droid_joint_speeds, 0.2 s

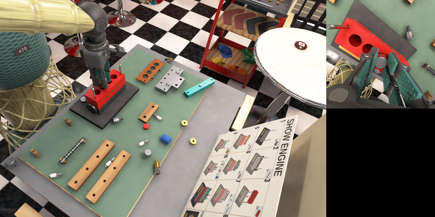R joints 130 19 63 121 120 64 61, 532 73 149, 0 -1 -100, 41 -91 1, 21. Torso joints 558. Base. Camera 970 -283 724, -27 54 -80, 82 56 10

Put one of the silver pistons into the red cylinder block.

[-0.04, -0.03, -0.05, 0.01, -0.07, -0.06, 0.04, 1.00, 0.000, 0.000, 0.000, 0.00]
